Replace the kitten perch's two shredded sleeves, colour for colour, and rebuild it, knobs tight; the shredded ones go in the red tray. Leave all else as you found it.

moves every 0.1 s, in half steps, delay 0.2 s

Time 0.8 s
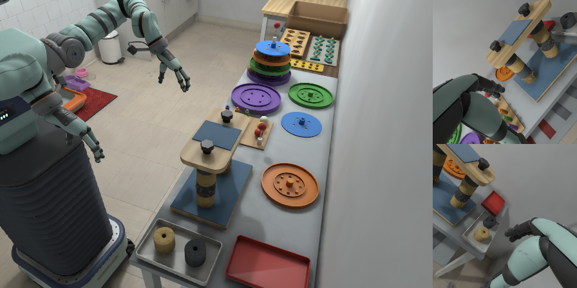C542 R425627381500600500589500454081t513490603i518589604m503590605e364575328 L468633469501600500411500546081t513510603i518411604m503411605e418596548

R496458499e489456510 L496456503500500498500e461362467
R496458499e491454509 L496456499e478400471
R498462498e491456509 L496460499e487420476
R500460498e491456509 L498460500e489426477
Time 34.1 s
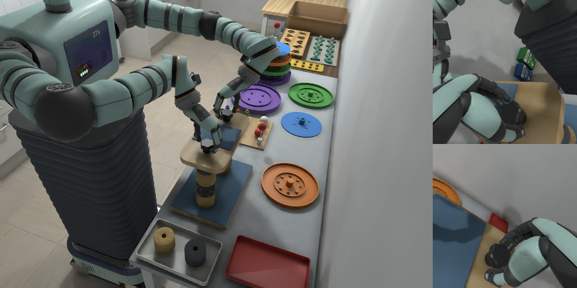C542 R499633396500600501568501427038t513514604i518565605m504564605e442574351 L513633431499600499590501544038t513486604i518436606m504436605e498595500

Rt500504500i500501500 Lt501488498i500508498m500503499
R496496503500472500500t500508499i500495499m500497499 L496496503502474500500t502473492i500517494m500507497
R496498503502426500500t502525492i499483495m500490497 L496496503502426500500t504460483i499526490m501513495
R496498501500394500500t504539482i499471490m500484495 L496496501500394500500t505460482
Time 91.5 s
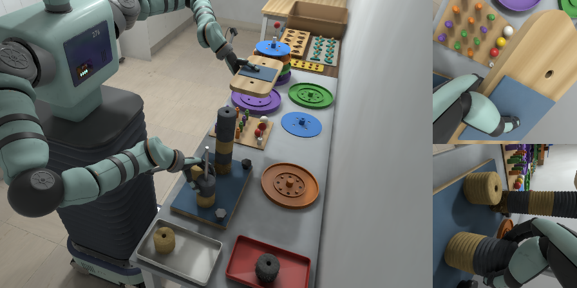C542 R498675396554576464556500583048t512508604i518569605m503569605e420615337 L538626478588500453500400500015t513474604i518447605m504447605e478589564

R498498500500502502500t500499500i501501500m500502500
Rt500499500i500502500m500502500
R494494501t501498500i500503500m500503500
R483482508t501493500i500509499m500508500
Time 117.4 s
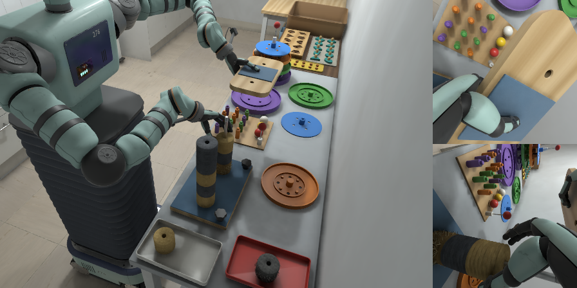C542 R511660432553576464556500583067t513499605i518579606m503579605e442622362 L539626478588500453500400500015t513474604i518447606m504447605e478589564

Rt500510500i500491500m500495500
Rt500499500i500501500m501500500
Rt500506500i500498500m500499500
R498492498t501513499i500493499m500496499
R498474498t501517499i500490499m500494499 Lt500487496i499511496
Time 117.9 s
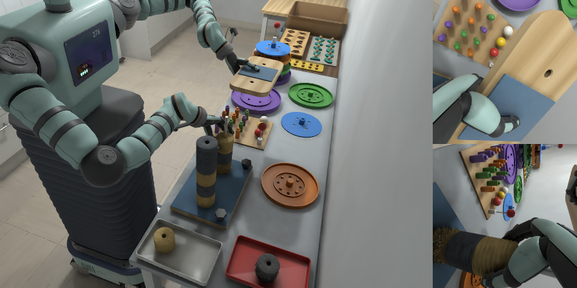C542 R512662431553576464556500583054t513505605i518572606m504571605e442623363 L538626478588500453500400500015t513474604i518447606m504447605e478589564

R496450499
R496426499t501518498i500488499m500491499e517456492
R496410499
R498402500t500517498
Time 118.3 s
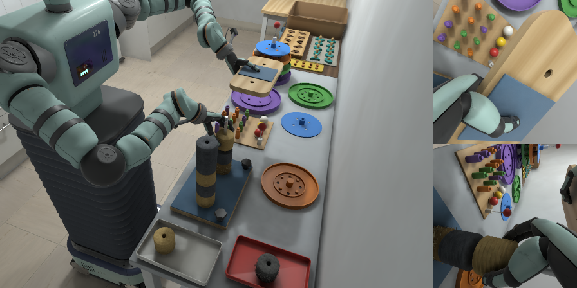C542 R512657431553576464556500583050t513508605i518570605m504570605e443621362 L539626478588500453500400500015t513474604i518447605m504447605e478589564

R498404498
R496406499
R494414499
R481440491
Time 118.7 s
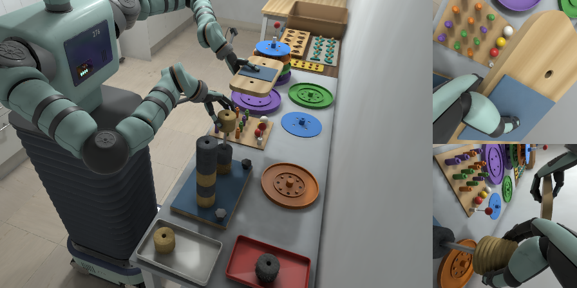C542 R512637431553576464556500583048t513508605i518569605m503569605e447609360 L539626478588500453500400500015t513475604i518447605m504447605e478589564

R461470481
R437494468
R418510461
R411522456
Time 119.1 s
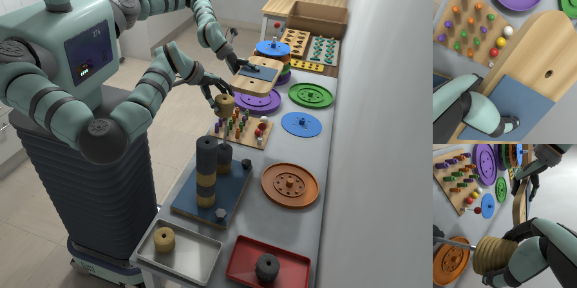C542 R508625429554576464556500583048t513508605i518569605m503569605e447601357 L539626478588500453500400500015t513475604i518447605m504447605e478589564

R415534451
R426550448
R440564448
R459576449
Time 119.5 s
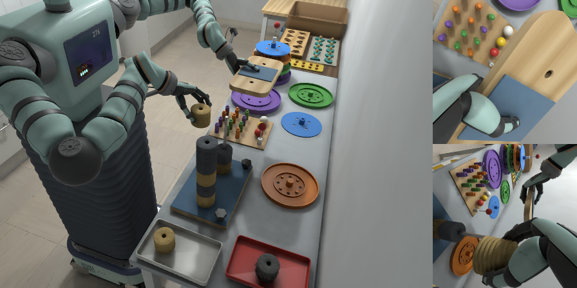C542 R489631418554576464556499583048t513508605i518569605m503569605e432606342 L538626478588500453500400500015t513475604i518447605m504447605e478589564

R475584451
R485588452
R488588453
R490590453e442524486
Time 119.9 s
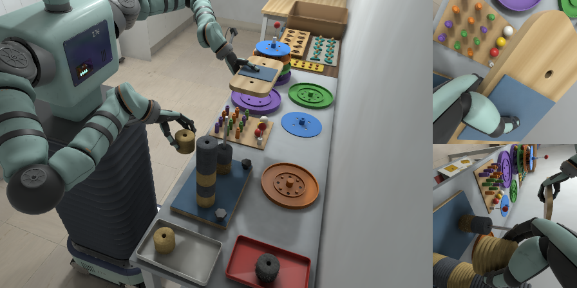C542 R482646408554576464556500583048t513508605i518569605m503569605e419613336 L538626478588500453500400500015t513475604i518447605m504447605e478589564

R490588455e450520491
R491584461
R492578471
R494560485
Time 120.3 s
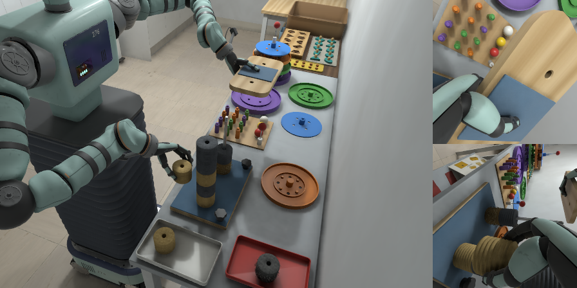C542 R480669397553576464556500583048t513508605i518569605m503569605e404621333 L538626478588500453500400500015t513475604i518447605m504447605e478589564

R495540497
R498520500
hold
hold
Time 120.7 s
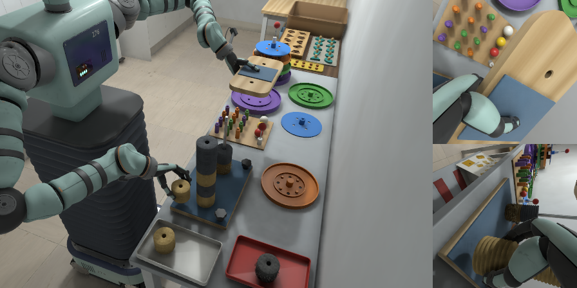C542 R479681394553576464556500583048t513508605i518569605m503569605e401626334 L538626478588500453500400500015t513475604i518447605m504447605e478589564

hold
hold
R496512501
R496526501
R496526501
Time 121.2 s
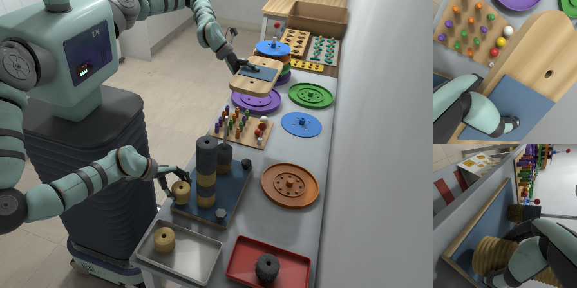C542 R480683394553576464556500583048t513508605i518569605m503569605e400627335 L538626478588500453500400500015t513475604i518447605m504447605e478589564

R498518500
R498508500
hold
Lt499486496i500510497
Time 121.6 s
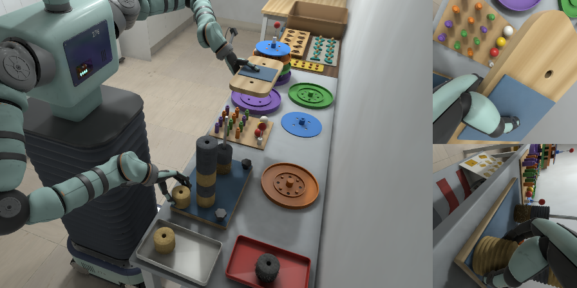C542 R479687394554576464556500583048t513508605i518569605m503569605e400629336 L538626478588500453500400500015t513475604i518447605m504447605e478589564

hold
Rt501513499i499492499m500495499
Rt500504500i500497500m500498500
R498498500500498500500t500499500i500501500m500501500
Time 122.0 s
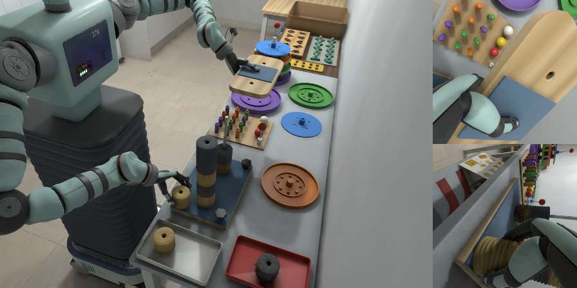C542 R479687394554576464556500583048t512508605i518569605m503569605e400630337 L538626478588500453500400500015t511474604i518447605m504447605e478589564

Rt500499500i500502500
R498498500500502500500t500499500i500502500m500502500
Rt500499500i500502500m500503500
R494494503t501495500i500506500m500507500
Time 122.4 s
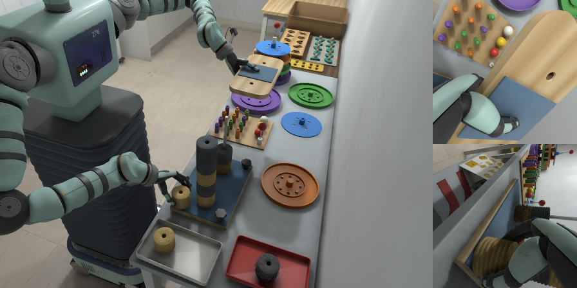C542 R479687394553576464556500583053t512505605i518571605m503571605e400630337 L538626478588500453500400500015t511474604i518447605m504447605e478589564

R481480511t501490500i500510500m500511500 Lt502486496
R467464521t501492500m500508500
R458452534t500496500
R462446544e506502501
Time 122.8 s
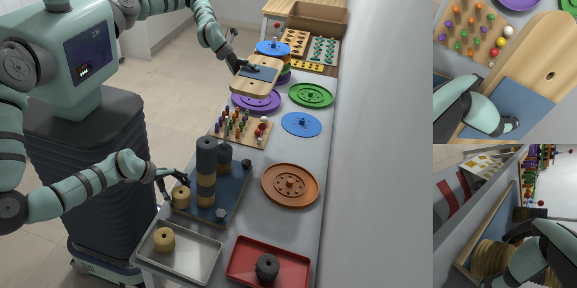C542 R476684397553577464556500583071t513497605i518580605m503580605e398629336 L539626478588500453500400500015t512474604i518447605m504447605e478589564

R494452557t500501500e539514519
R532460568
R554466573
R565468578
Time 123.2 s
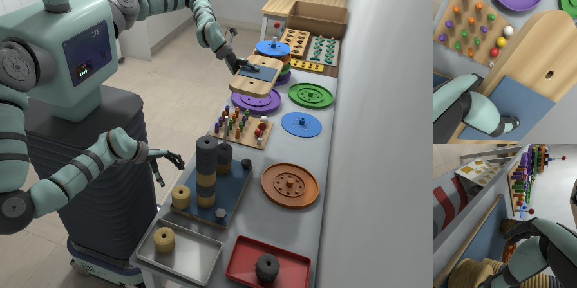C542 R473675407553576464556500583072t513497605i518582605m503581605e401631338 L538626478588500453500400500015t512474604i518447605m504447605e478589564

R567468578
R565468576e586504569
R563470574
R558472569
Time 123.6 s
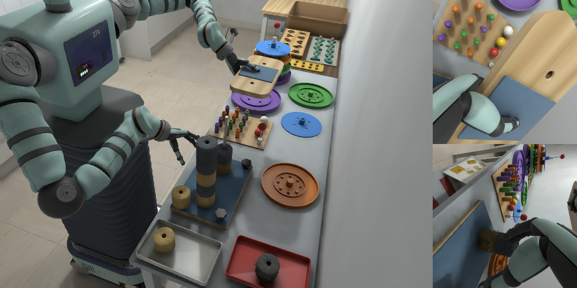C542 R490668426553577463556501583072t513497605i518582605m503581605e424637355 L539626478588500453500400500015t512474604i518447605m504447605e478589564

R546478552
R531484534
R514490514
R500494502
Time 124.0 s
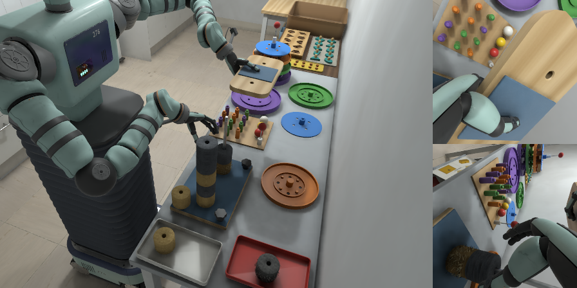C542 R500664438553577463556501583072t513497605i518582605m503581605e435636368 L539626478588500453500400500015t512474604i518447605m504447605e478589564

R496496499
hold
R500500498
R509508491
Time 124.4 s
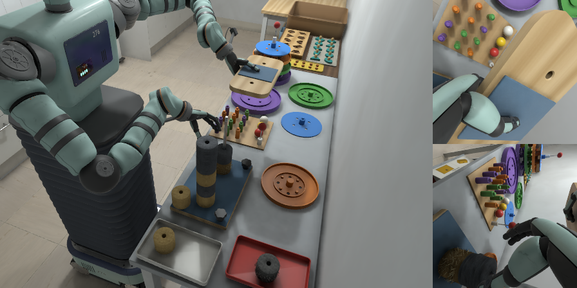C542 R501663439553576464556500583072t513497605i518582605m503581605e436636368 L538626478588500453500400500015t512474604i518447605m504447605e478589564

R518518483
R523524479
R525528476
R527528478
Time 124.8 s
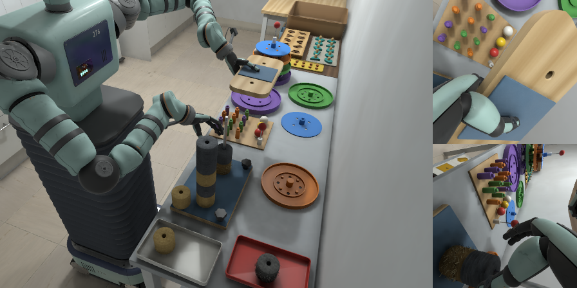C542 R505667436553576464556500583072t513497605i518582605m503581605e436635367 L539626478588500453500400500015t512474604i518447605m504447605e478589564

R526524480t500502500i500497500m500497500
R520520483t500507500i500492500m500492500
R514516486t500511500i500488500m500488500
R507508491t500510500i500488500m500488500
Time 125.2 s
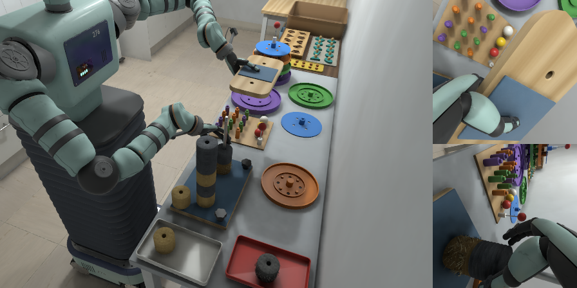C542 R511673432553576464556500583066t513499605i518578605m503578605e436635366 L539626478588500453500400500015t512474604i518447605m504447605e478589564

Rt500509500i500496500m500495500
Rt500501500m501500500
Rt500507500i500495500m500498500
R498492498t501514499i500490499m500495499
R498474498t501517499i500488499m500494499
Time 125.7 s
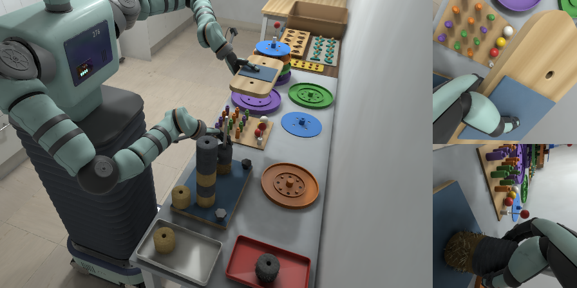C542 R512675431553576464556500583053t513506605i518571605m503571605e436634366 L538626478588500453500400500015t512474604i518447605m504447605e478589564

R496450501t501517498i499487499m500492499e515474490
R496428501t500517498i499487499m500492499
R498412498t500517498
R498404498
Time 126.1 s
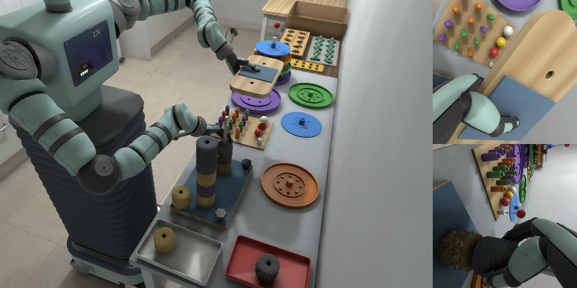C542 R512670431553576464556500583049t513508605i518570605m503570605e437632365 L539626478588500453500400500015t512474604i518447605m504447605e478589564

R498402498
R498402498
R496404499
R496404499e525442494
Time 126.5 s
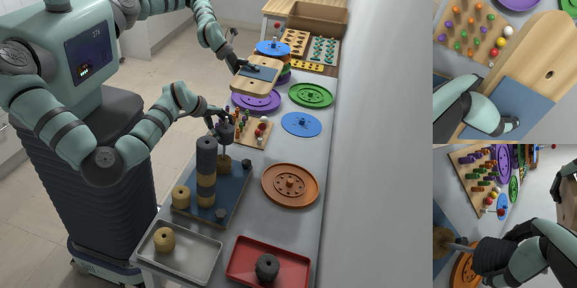C542 R512650431553576464556500583048t513508605i518569605m503569605e442623363 L539626478588500453500400500015t512474604i518447605m504447605e478589564

R495408497
R487426492
R472450484
R449480469
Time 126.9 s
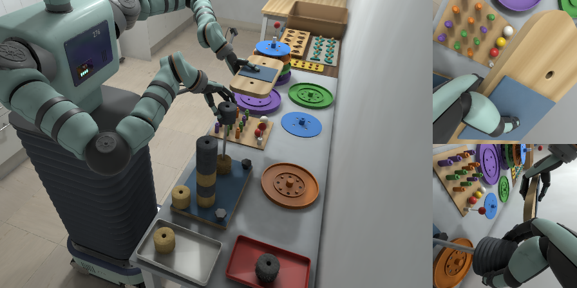C542 R512630431553577464556500583048t513508605i517569605m503569605e447611362 L539626478588500453500400500015t512474604i518447605m504447605e478589564

R434508461
R441544464
R458576473
R469592482
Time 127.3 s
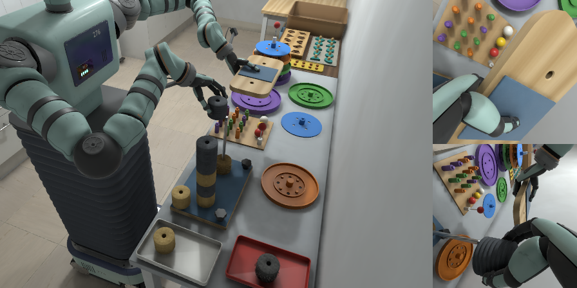C542 R503625425554576464556500583048t513508605i517569605m503569605e443609354 L539626478588500453500400500015t512474604i518447605m504447605e478589564

R472594486
R472596486
R474596485
R474594485
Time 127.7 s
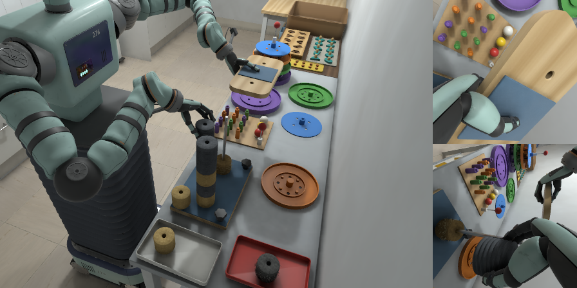C542 R495644420553576464556500583048t513508605i517569605m503569605e432622350 L539626478588500453500400500015t512474604i518447605m504447605e478589564

R474592485 Lt502486495m500507497
R478590487
R483582492
R490562497
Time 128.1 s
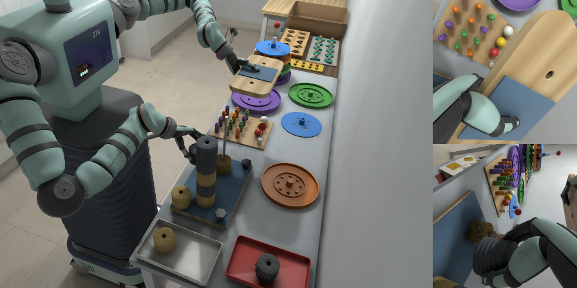C542 R490666417553576464556500583048t513508605i517569605m503569605e421633349 L538626478588500453500400500015t512474604i518447605m504447605e478589564

R494540499
R496518499
hold
hold
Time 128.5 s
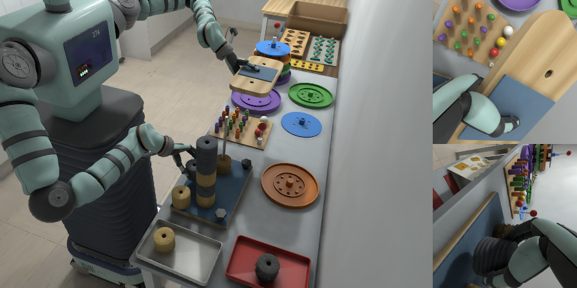C542 R488681416553576464556500583048t513508605i517569605m503569605e414639350 L539626478588500453500400500015t513474604i518447606m503447605e478589564

hold
R500512500
R500528500
R498528500
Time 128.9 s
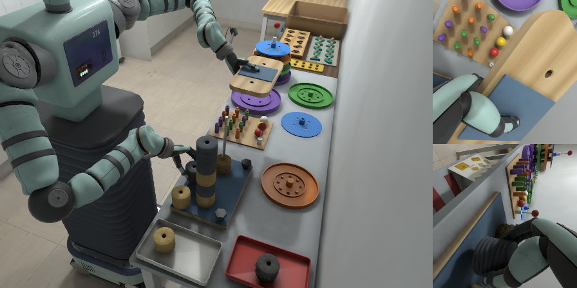C542 R488683416553576464556500583048t513508605i517569605m503569605e414640351 L538626478588500453500400500015t513474604i518447606m503447605e478589564

R498518500
R498508500
hold
hold
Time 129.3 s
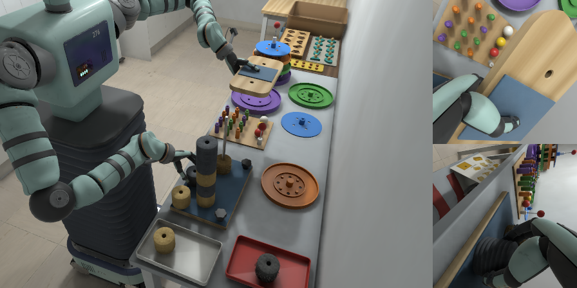C542 R489687416553576464556500583048t512508605i517569605m503569605e413642352 L538626478588500453500400500015t513474604i518447606m503447605e478589564

R498500498
Rt500513499i500492499m500495499
R498500498500498500500t500505500i500497500m500498500
R498500498500496500500t500499500i500501500m500501500
R498498498500498500500i500502500m500502500
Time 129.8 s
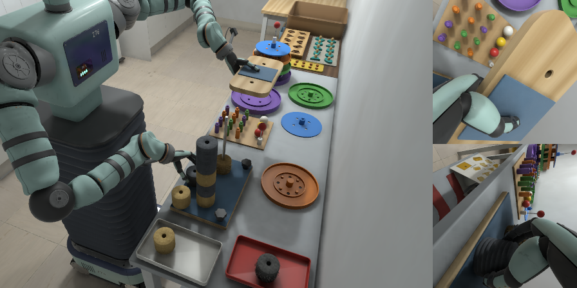C542 R489688417554576464556500583049t511507605i517569605m503569605e413641352 L538626478588500453500400500015t513474604i518447606m503447605e478589564

R498498498500502500500t501499500i500502500m500502500
Rt501499500i500502500m500503500
R494494501t501495500i500506500m500507500
R485484508t501490500i500511500m501511500
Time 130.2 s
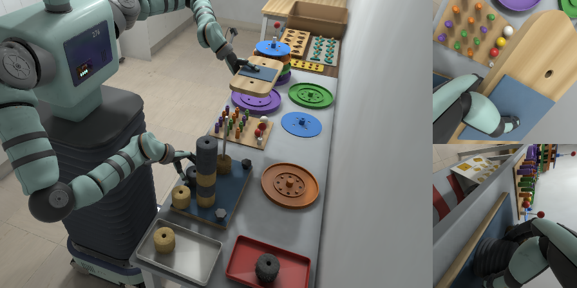C542 R489688416554576464556500583054t511505605i517571605m503571605e413641352 L539626478588500453500400500015t513474604i518447606m503447605e478589564

R472472518t501492500i500509500m501509500e500500500
R461460526t501497500
R460452532m500501500
R479458537t500501500i501500500
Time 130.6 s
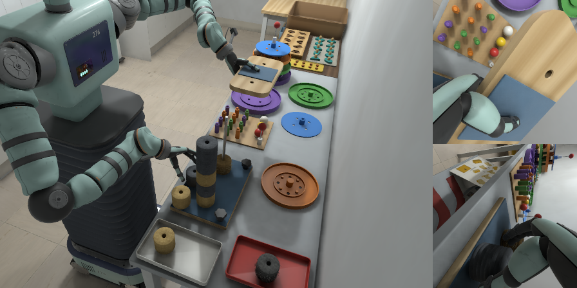C542 R485684419554576464556500583073t512496605i517581606m503581605e413642352 L539626478588500453500400500015t513474604i518447606m503447605e478589564

R507470539
R540482543
R563490544
R569494543 Lt500486496
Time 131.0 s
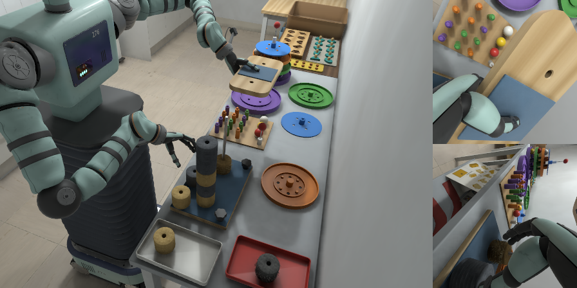C542 R485676429554576464556500583072t513497605i518581606m503582605e418644359 L538626478588500453500400500015t513474604i518447606m503447605e478589564

R564496540e557486545
R547496530
R529494518
R513496508
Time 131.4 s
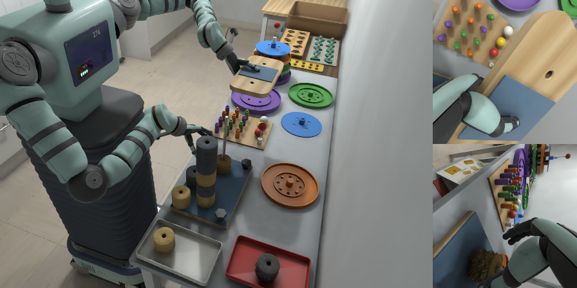C542 R498676437553576464556500583072t513497605i518581606m503582605e427643367 L539626478588500453500400500015t512474604i518447605m503447605e478589564

hold
hold
hold
R513512488
R529528476
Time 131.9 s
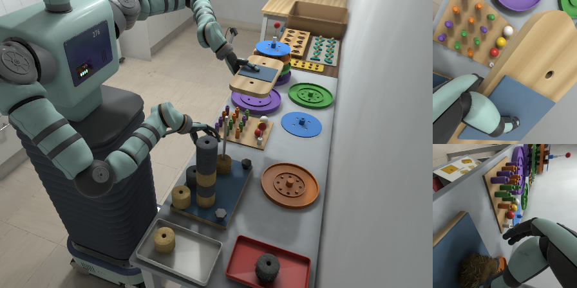C542 R501676439554576464556500583072t513497605i518581606m503582605e431642370 L538626478588500453500400500015t512474604i518447605m503447605e478589564

R534534471
R534536471t500502500i500498500m500497500
R531532476t500508500i500492500m500492500
R524524481t500511500i500489500m500488500
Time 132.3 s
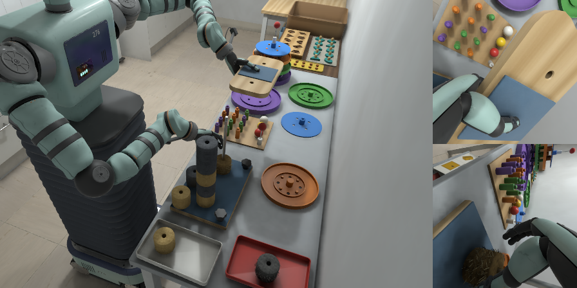C542 R507682434553576464556500583072t513497605i518581606m503582605e432641369 L539626478588500453500400500015t512474604i518447605m503447605e478589564

R513510488t500511500i500489500m500488500
R501500496500500500500t500509500i500491500m500495500
Rt500501500i500499500m500500499
Rt500508500i499496500m500498500
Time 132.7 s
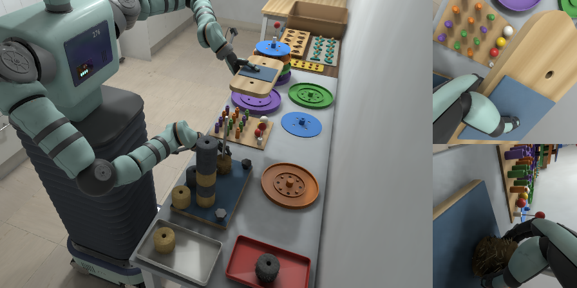C542 R512687431554576464556500583053t513506605i518572606m503571605e433640369 L539626478588500453500400500015t512474604i518447605m503447605e478589564

R498494498t501515499i499492499m500495499
R498472498t501518498i499489499m500494499
R498446498t500518498i500488499m500493499
R498424498t500518498i500487499m500492499e518468483
R498406500e524460483
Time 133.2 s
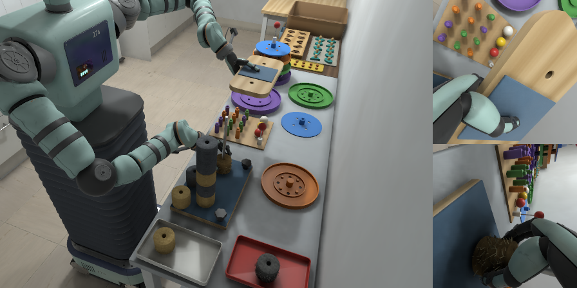C542 R512685431553577464556500583050t513508605i518570605m503570605e433639369 L539626478588500453500400500015t512474604i518447605m503447605e478589564

R498400500e524460485
R498398498e524460487
R498398498e527456488
R498400498e527452492
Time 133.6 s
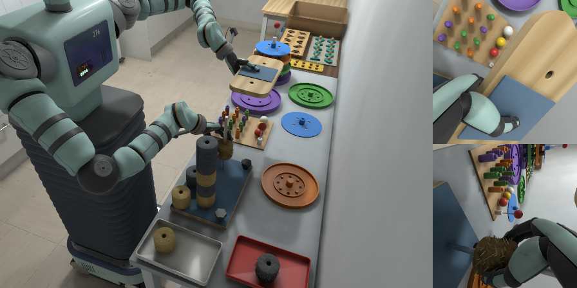C542 R512667431554577464556500583048t513509605i518569606m503569605e437632365 L539626478588500453500400500015t512474604i518447605m503447605e478589564

R496400499
R496398499
R498400498
R497406496
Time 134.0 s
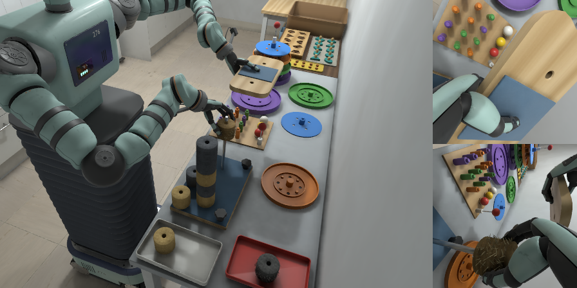C542 R512645431553577464556500583048t513509605i518569606m503569605e443622363 L539626478588500453500400500015t512474604i518447605m503447605e478589564

R502426482500504500500
R505450461500506500500
R511476434500510500500
R516492409500514500500
